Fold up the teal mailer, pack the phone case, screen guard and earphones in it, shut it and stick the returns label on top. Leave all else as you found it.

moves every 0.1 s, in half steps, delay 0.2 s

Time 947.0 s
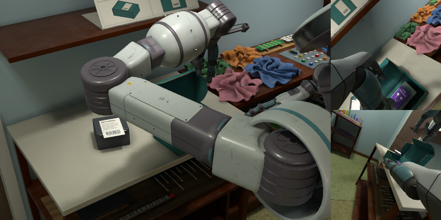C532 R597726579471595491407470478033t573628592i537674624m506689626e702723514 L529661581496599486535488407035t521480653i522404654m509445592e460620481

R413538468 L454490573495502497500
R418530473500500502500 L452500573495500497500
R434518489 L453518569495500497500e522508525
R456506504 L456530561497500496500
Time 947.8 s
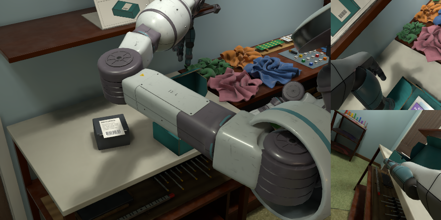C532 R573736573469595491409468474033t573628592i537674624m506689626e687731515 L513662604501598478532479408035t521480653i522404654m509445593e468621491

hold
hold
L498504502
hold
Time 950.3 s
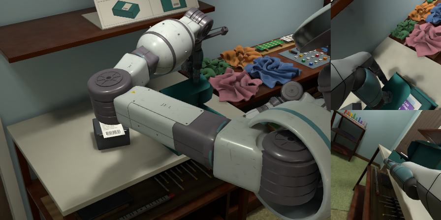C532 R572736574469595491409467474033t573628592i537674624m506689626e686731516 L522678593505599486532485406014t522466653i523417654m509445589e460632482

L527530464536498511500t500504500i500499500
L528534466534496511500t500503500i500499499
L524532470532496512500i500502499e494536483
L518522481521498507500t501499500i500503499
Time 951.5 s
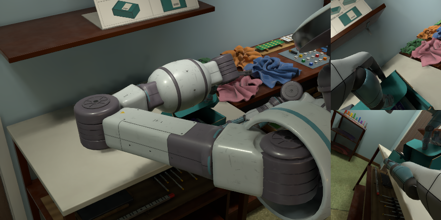C532 R571736574469595491409468474033t573628592i537674624m506689626e686731516 L530687583490596527534529410021t522471653i522412655m509445589e453643471

R581492545500492500500e534476515 Lm500500498
R572494569500484500500e516468546
R547494588500480500500e492462572 Lt499495499i501506499m500500497
R521498594498480498500e469464585 L498504502i501506499m500500497
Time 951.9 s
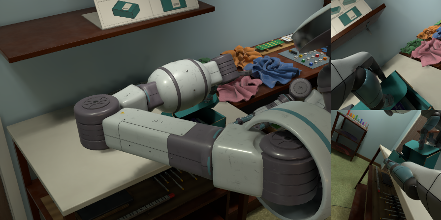C532 R585735581469594490411467470033t573628592i537674624m506689626e692726520 L531686582490596528534529410020t522470653i522413655m509445588e453643471

R487498595500482498500e444466591 Lm500500496
R456500593502486498500e422470590 Lt500497500i501504500
R438500591502488498500 Lt500498500i500502500m500500499
R436502590502488498500 Lt500499500m500500502
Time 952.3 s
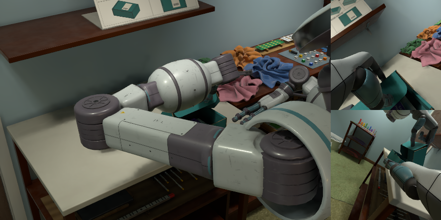C532 R587734601470594485416467457033t573628592i537674624m506689626e681719538 L531686583490596527534529411019t521469653i523414654m509445584e453643471

R436502590502486498500 Lt499500500i500501500m500500503
R436502590502486498500 Lm500500504
R434500592502488500500 Lm500500503
R434502590502488500500 Lm500500503
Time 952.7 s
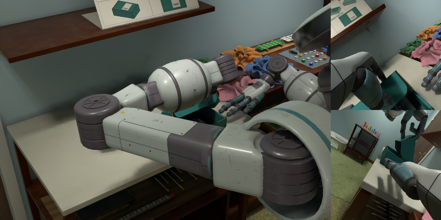C532 R575735617472594482420467450033t573628592i537674624m506689626e665713552 L531686582490596527534529410019t521469653i522414655m509446585e453643471

R432502578502488498500 Li500501500
R432502564504490497500 Lm500500502
R430504536504494497500 Lt500501500
R422506493504496499500 Lm500500502
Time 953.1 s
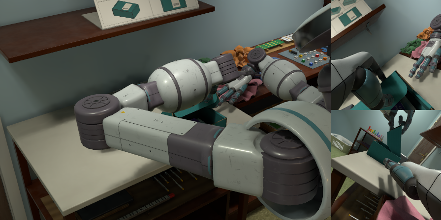C532 R560735638474594478426466442033t573628592i537674624m506689626e634691570 L531687583490596527534529410020t521470653i522413655m509446589e453643471

R420508461
R430508449
R449506453
R477504463
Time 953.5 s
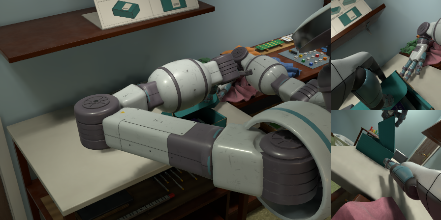C532 R544736635475594479428467439033t573628592i537674624m506689625e625692569 L531687582490596527534529410021t521471653i522413655m509446591e453643471

R497502476
R503500490
hold
R500500500
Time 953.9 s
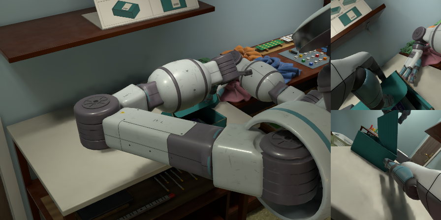C532 R539737628475595480427468439033t573628592i537674624m506689626e627698565 L531687582490596527534529410021t521471653i522413655m509446591e453643471

hold
L504508497506498503500i500501500
L511522488517496508500i500501500
L517534479528494512500t501495499i501506499m499500502
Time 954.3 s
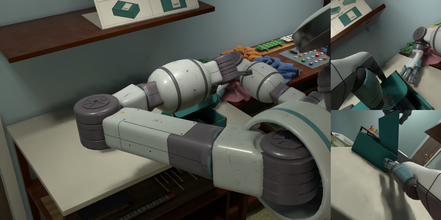C532 R539737628475595479428467439033t573628592i537674624m506689626e627698565 L530686582490595528534530411021t521471653i522413655m509446591e453644471

R500500500 L519538479530494514500t501493499i501508498m500500499e508548501
L518538483530494512500m500500498e513546504
R502500500 L518538485530492512500m500500497e519552509
L516538486528492512500e524550513
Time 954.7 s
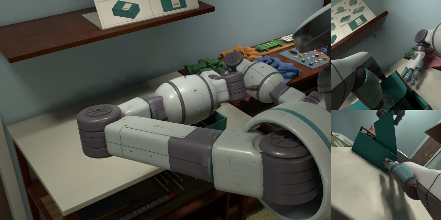C532 R539737628475595479428467439033t573628592i537674624m506689625e627698565 L533692579481587545534549419019t521470653i523415655m509446591e455653471

R502502500 L516538486522494511500e520542511
Ri501503496 L514538488513496506500e517536508
R502502498 L513536488502496502500e511528505
L509528491496498499500
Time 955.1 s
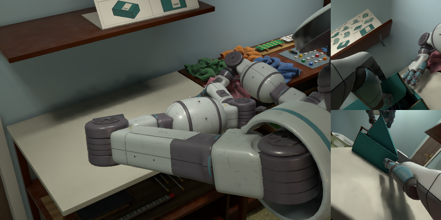C532 R540736628475595479428467439033t573628592i537674624m506689625e627699565 L536698577472577557534564431016t521468653i523416654m509446589e458660473

Ri501504495
Ri502504494 L502506500
Ri502505493
hold
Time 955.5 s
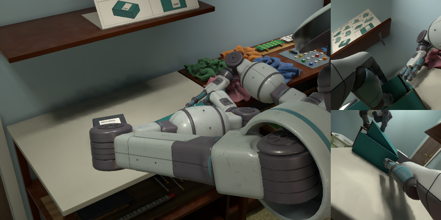C532 R540737627475595479427467440033t573628592i536674623m506689626e628699565 L538703575471577557535564431016t522468653i523417654m509446589e460665473

Ri502505493
Ri502504492 L502502498494502497500i500504500
Ri502504492 L501504494487502494500t500497499i500503500
Ri502503493 L501504490483502490500t500499500i500502500
Ri502504493 L503504490481502491500i500502499e491484495
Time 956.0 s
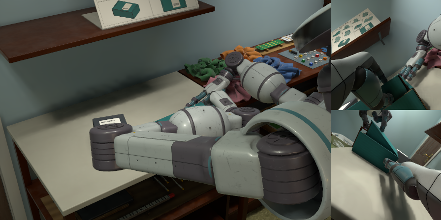C532 R540737627475595479427467440035t573628592i537678619m506689626e628699565 L538704574473579555535561429016t522468653i523416654m509446589e459664473

Ri502502497 L503504490481502491500t499500500i500501499
Ri500499503 L503502492481502491500t500499500i500502499
Ri499497507 L503506494478500489500t500501500i500501500
Ri498497506 L501504496476496487500t500502500i500501500e501490508
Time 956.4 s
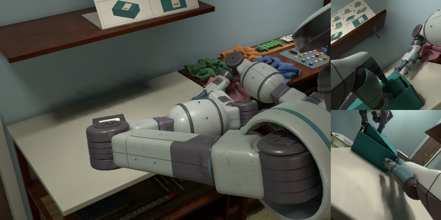C532 R540737627475595479428467439037t573628592i539681612m506689626e628699565 L539705572479588544538548421017t522468653i523415654m509446589e458662472

Ri499497504 L504504499472490486500t500506500i500497500
L506504501472484484500t500506500i499496499
L507506505469482482500i499496499e520500528
L503508506469484482500
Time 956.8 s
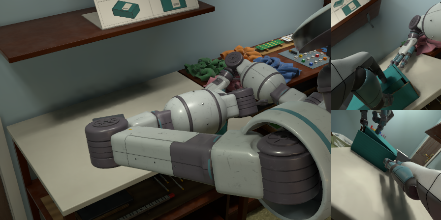C532 R540737627475595479428467439035t573628592i538677619m506689626e628699565 L540706570487596526546529416021t521471653i522413654m509446589e460661475

L501510506473486483500i500499500
L501516504478486485500
L501510504487492492500
Li500501500
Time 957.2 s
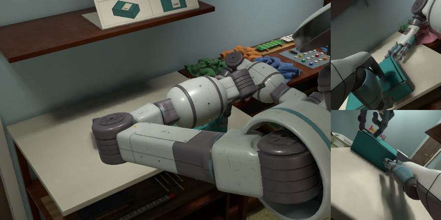C532 R540737627475595479428467439035t573628592i538677619m506689626e628699565 L541708570498600504558505418026t521474653i522409654m509446589e463663479

L502506500498500500500
Li500502501
L500504500i500503501
L497480496e492484499
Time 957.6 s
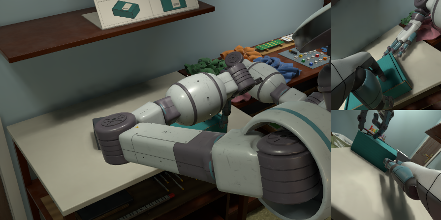C532 R540737627475595479428467439035t573628592i538677619m506689626e628699565 L541708570500600500560501420026t521474653i522409654m509446589e464663480

L491450493502502500500i500500501m500500504e485468496
L467446482511504505500i500499500m500500503e468468470
L442470464519506509500i500501500m500500504e449482434
L420490450526508513500t500499501i500501500e434494400
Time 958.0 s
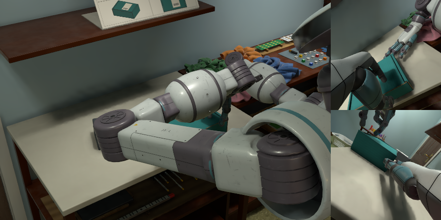C532 R540737627475594479428467439035t573628592i538677619m506689625e628699565 L540702570499600502559502419026t522474653i522410655m509446590e461658478

L409496444530510514500t500500501i500501500e431498378
L405500442530512516500t500499500i500502500e432498362
L405502442530512516500t500493499i501509499m500500498e441500353
L405500442530510516500t500497500i500503500m500499500e450500345
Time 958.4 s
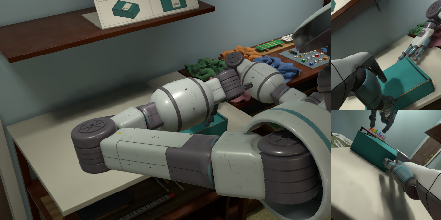C532 R540737627475595479428467439035t573628592i538677619m506689626e628699565 L522699560490597522553524418025t522474654i522410655m509446593e446657453

L407502440530510516500t500492499i501507499m500500499e462500340
L405502442530510514500t500501500i500499500m500500501e473498334
L405504442530510514500t500499500i500502500e485496332
L405502442532512516500t500494499i501507499m500500498e497490335
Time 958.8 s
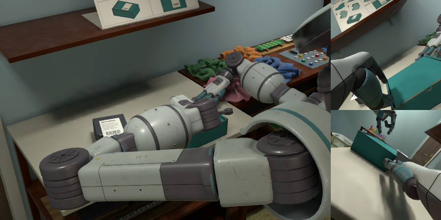C532 R540737627475594479428467439035t573628592i538677619m506689626e628699565 L501699548482588544542548423016t522468653i523417654m509446592e438656419

L405504442532512516500t500499500i500501500m500500501e508488341
L403506443532510516500t500497500i500502500m500499500e516488354
L401506443530510516500t501493499i501506499m500500498e523484372
L402508451530512514500t500500501i500500501m500500501e524484396
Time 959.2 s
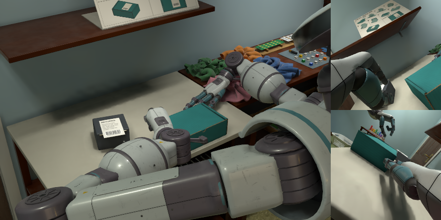C532 R540737627475594479428467439035t573628592i538677619m506689626e628699565 L484698539478575562531566432011t522465652i523421654m509446591e438654393

L404514461530512514500t500497500i500503500m500500501e520488427
L418530493524508511500t499503501i499496501
L436544533515504506500
L456552563508502503500
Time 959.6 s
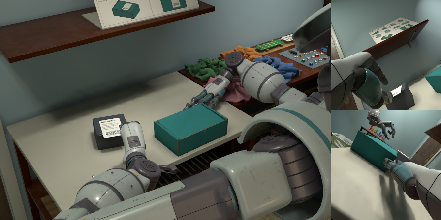C532 R540736627475595479428467439035t573628592i538677619m506689625e628699565 L463698529476556579518583446009t522463653i524421655m509446592e442651370

L469552571
L484534549
Le495504523
L500498500
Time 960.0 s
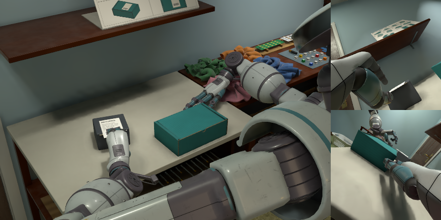C532 R540737627475595479428467439035t573628592i538677619m506689625e628699565 L452710541476550583514587452011t522464653i523419655m509446593e441661382

hold
hold
hold
L493506521
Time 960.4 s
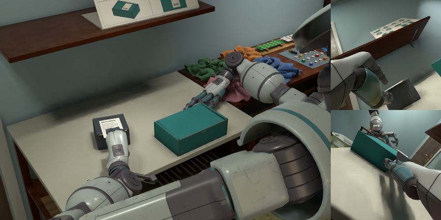C532 R540737627475595479428467439035t573628592i538677619m506689626e628699565 L452710541476550583514587452011t522464653i523419655m509446593e441660382

L487512540
L486510546
L488506542t500499500i500501500
L492502529
